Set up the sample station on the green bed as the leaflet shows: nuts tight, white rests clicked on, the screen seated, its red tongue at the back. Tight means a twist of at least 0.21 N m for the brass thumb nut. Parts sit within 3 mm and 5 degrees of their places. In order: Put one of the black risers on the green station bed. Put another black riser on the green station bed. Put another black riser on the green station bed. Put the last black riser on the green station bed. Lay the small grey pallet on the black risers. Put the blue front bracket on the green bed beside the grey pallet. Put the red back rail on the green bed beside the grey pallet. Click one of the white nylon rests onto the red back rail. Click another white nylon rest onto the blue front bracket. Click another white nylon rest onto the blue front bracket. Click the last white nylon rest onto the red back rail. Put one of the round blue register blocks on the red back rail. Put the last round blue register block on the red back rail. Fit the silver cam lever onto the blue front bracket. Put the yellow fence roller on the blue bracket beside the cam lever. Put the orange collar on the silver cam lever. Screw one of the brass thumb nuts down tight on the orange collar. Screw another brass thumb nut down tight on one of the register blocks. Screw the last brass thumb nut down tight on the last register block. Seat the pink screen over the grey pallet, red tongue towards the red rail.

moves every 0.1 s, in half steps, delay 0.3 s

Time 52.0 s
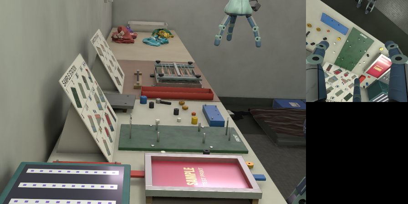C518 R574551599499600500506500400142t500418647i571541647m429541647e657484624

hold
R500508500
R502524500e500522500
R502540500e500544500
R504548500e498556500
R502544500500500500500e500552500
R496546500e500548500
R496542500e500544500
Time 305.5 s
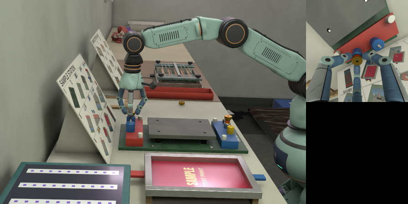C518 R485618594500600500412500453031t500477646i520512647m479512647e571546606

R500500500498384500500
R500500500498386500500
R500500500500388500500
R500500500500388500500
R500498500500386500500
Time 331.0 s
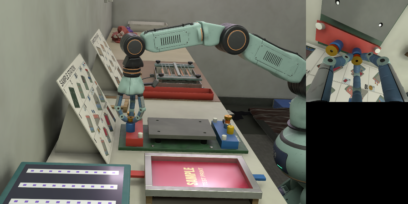C518 R486618577500600500481500402021t500481646i517509646m484509646e570550598

R502502498502612500500
R502502498500610500500
R502502498500610500500
R502502498500612500500
R502502498500612500500
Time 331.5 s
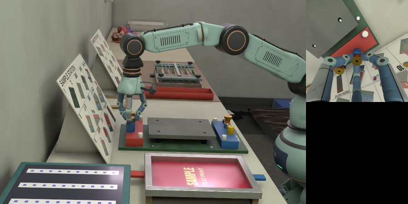C518 R486618577500600501405500468021t500481646i516509646m484509646e570551598

R500502496500614500500
R500502496500612500500
R500502496502610500500
R500502496502610500500
R500502496500612500500
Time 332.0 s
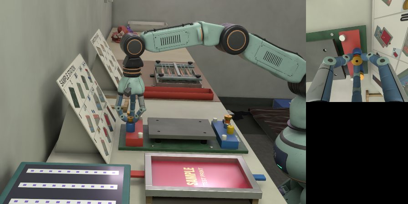C518 R486618578500600500425500566021t500481646i516509646m484509646e570551598

R500502498500612502500i486489492m514489492
R500502498502610502500
R498502496502612500500t500512494i488490493m512491493
R498502498500612500500t500505498i495496498m505496498
R498502498500608500500t500499500i500500499m499500500
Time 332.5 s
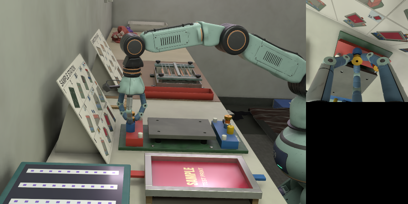C518 R486618578500600500520500598021t500482646i516509646m484509646e570550598

R498502498500572500500t500497500i502501500m497501500
R500502500500528500500t500496500i503502500m496501500
R500502500i502501500
hold
R500500500500496500500t500499500m499501500
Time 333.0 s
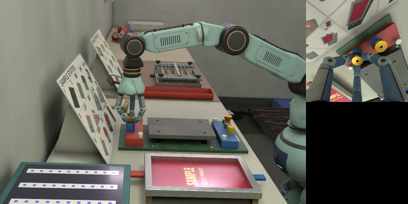C518 R486618577500600500591500542025t500480646i518510646m482510647e570551598

R500500500500462500500t500499500
R500498500500418500500
R500498500500394500500
R500500500498386500500
R500500500498384500500
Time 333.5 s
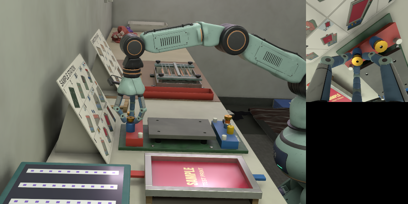C518 R486618577500600500586500550030t500477646i520511647m480511647e570551598

R500500502498386500500
R500500500500388500500
R500500500500386500500
R500500500498386500500
R500498500498386500500
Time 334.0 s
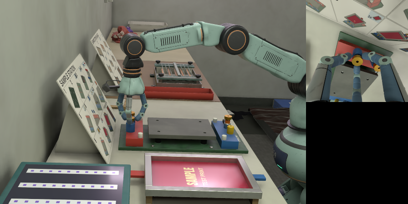C518 R486618577500600500501500600031t500477646i520511647m480511647e570550598

R500498500500388500500
R500500500500388500500
R500500500500386500500
R500500500500388500500
R500500500500386498500
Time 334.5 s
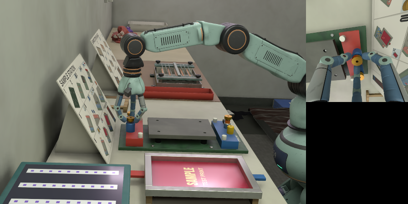C518 R486618577500600500413500549031t500477646i520511647m480511647e570550598

R500500500500384498500
R500500500498386500500
R502500500498388500500
R500500500500386500500
R500500500500388500500
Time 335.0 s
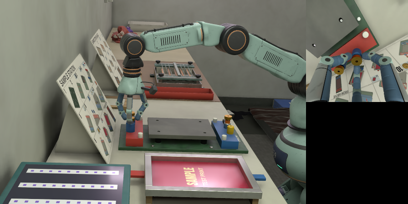C518 R486618577500600500415500447031t500477646i520511647m480511647e570550598

R500500500500386500500
R500498500500388500500
R500498500500386500500
R500500500500386500500
R500500500500384500500
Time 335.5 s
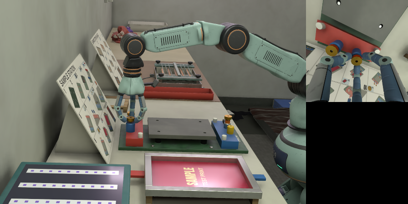C518 R486618577500600500504500400031t500477646i520511647m480511647e570550598

R500500500500388500500t500503500i497499500m503499500
R500500500498386500500t500504500i496498500m504498500
R500500500498388500500t500504500i496498500m504498500
R500500502500424500500t500504500i496497500m504497500
Rt500499500i500499500m504497500
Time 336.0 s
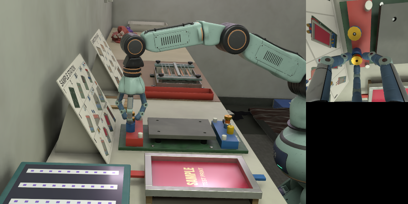C518 R486618577500600500590501456030t500477646i520511647m480511647e570550598

R500500498500494500500t500503499i497498498m504498498
Rt500508497i491495495m510495495
R500500500t500511495i487493493m512494493
R500500500500504500500t500510496i488493494
R500498500500540500500
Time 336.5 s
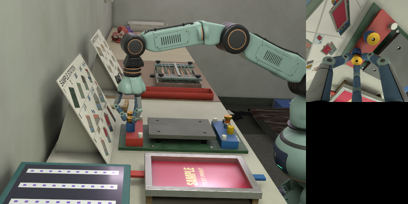C518 R486618577500600500600500510024t500479647i518510647m483509647e570550598

R500498500500584500500t500509496i488493494
R500498500500606500500t500510496i486494494m512492494
R502498500502614500500t500511495i484493493m513491493
R502500500502614500500t500513494i483492491m515490491
R500500500500614500500
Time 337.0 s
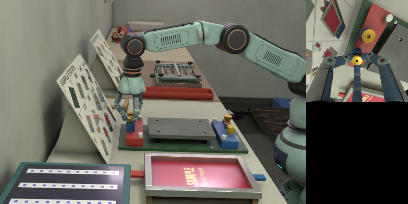C518 R486618577500600500599500489022t500481646i517509646m485510646e570550598

R500498500500614500500
R500498500500614500500i484493492
R500500500500614500500
R500498500500612500500
R500498500502614500500
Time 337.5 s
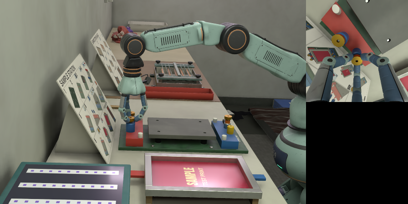C518 R486618577500600500529500404021t500481646i516509646m484509646e570550598

R502500500502614500500
R502500500500614500500
R502498500500614500500
R500498500500614500500
R500500500500614500500
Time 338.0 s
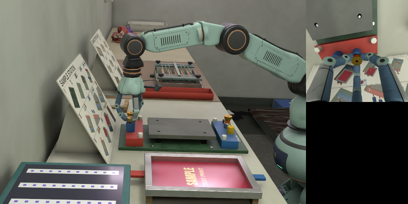C518 R486618577500600501431500428021t500481646i516509646m484509646e570550598

R502500500500614500500
R502498500502612500500
R500498500502612500500
R500500500500614500500
R502500500500614500500
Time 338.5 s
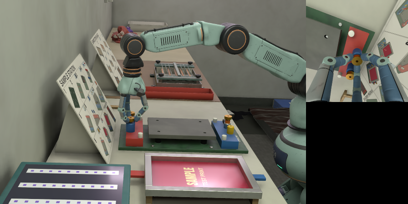C518 R486618577500600500404500526021t500482646i516510646m484509646e570550598

R502500500502614500500
R502500500502612500500i483493492m515489491
R502498500500614502500
R502500500500614502500
R502500500500614500500t500510496i485494493m513491493
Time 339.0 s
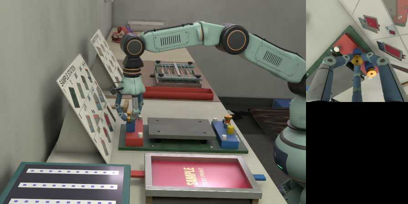C518 R486618577500600500466500594021t500481646i516509646m484510646e570550598

R502500500500612498500t500504498i494497497m506496497
R502500500502610500500t500499500i501500500m499500500
R502500500502576500500t500498500i502502500m498502500
R500500500500530500500t500497500i503502500m497502500
R500500500500506500500
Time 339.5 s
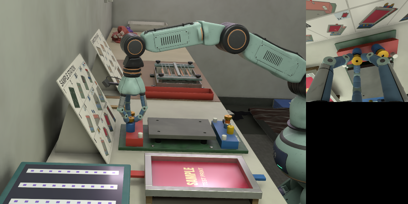C518 R486618577500600500573500568022t500481646i516510646m484509646e570550598

Ri501501500
Ri501501500m498501500
R500500500500496500500
R500500500500460500500t500499500
R500500500500416500500
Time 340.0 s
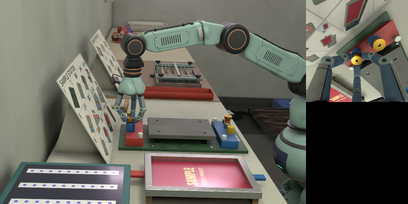C518 R486618577500600500592500539029t500477646i520511647m481511646e570550598

R500500500498394500500
R498500500498388498500
R498500500500386500500
R500502500500386500500
R502500500500386500500
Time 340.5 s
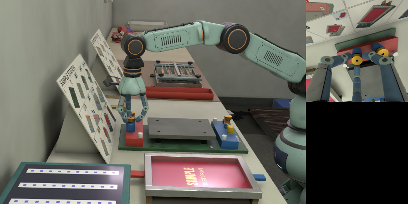C518 R486618577500600500569500572031t500476646i520512647m480512646e570549598

R500500500498386500500
R498500500498386500500
R500500500500388498500
R500500500500386498500
R500500500498386500500
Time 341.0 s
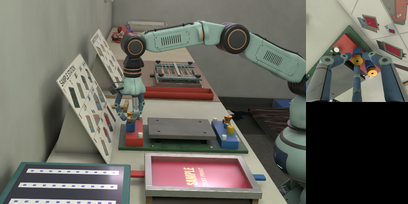C518 R486618577500600500469499595031t500476646i520512647m480512646e570550598

R500500502498386500500
R500500500500386500500
R500500500500386500500
R500500500500386500500
R500500500500386500500
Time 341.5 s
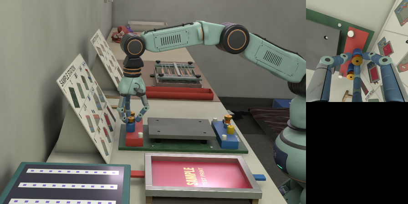C518 R486618577500600500402500519031t500476646i520512647m480512646e570550598

R500500500500386500500
R500500500498388500500
R500500500498388498500
R500500500500386500500
R498500500500386500500
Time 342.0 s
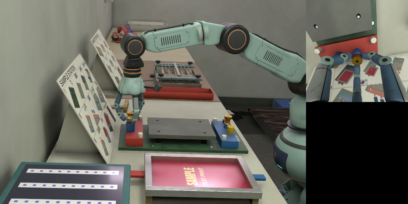C518 R486618577500600500445500417031t500476646i521512647m480512646e570550598

R500498500500386500500
R500500500500386500500
R500500500498388500500
R500500500498386500500t500503500i497498500m503498500
R500500500500388500500t500505500i496497500m504498500
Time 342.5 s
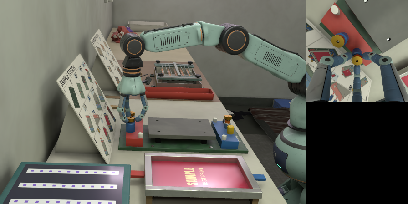C518 R486618578500600500537500407031t500476646i520512647m480512646e570550598

R500500500500390500500i496497500m504498500
R500500500500424500500t500505500i495497500m504498500
R500500500500468500500t500501500i499500500m501500500
Rt500504498i494496497m507497497
Rt500509495i488492493m513494493
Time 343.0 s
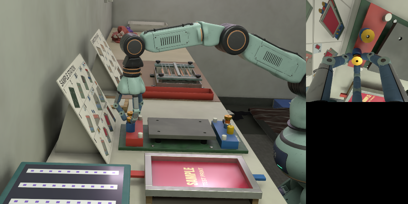C518 R486618577500600500600500496025t500479647i518510647m482510647e570551598

R500500500500504500500
R500500500500540500500i489493494
R500500500500584500500t500508497m512496495
R500500500500606500500i487493494m512495495
R500498500500612500500t500510496i485493493m513493494
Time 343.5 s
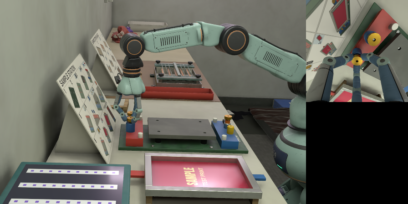C518 R486618577500600500600500509022t500482646i516510646m483509646e570551598

R500500500502614500500t500511495i484492491m515492492
R500500500502614500500t500512495i483492491
R502500500500612500500
R502500500500612500500
R500500500502616500500
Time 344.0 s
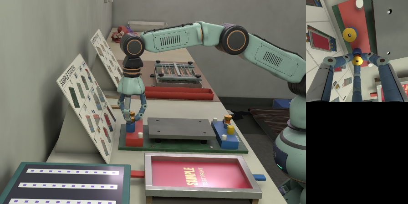C518 R486618577500600500566500425021t500482646i517509647m484509646e570551598

R500500500502614500500
R500500500500614500500
R500500500500614500500
R500500500500614500500
R500500498500614500500
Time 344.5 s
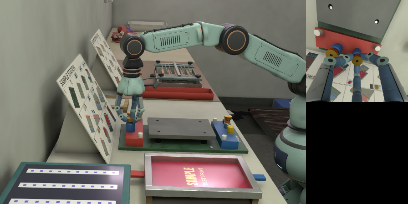C518 R486618578500600500477500403021t500482646i517509646m484509646e570551598

R500500498502614500500
R500500498502614500500
R500500500500614500500
R500500500500614500500
R498500500502612500500
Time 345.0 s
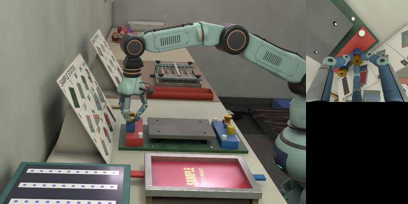C518 R486618578500600500401500483021t500482646i517509646m484509646e570551598

R498500500502614500500
R500500500500616502500
R500500500500614502500
R498500500502614500500
R498500500502614500500
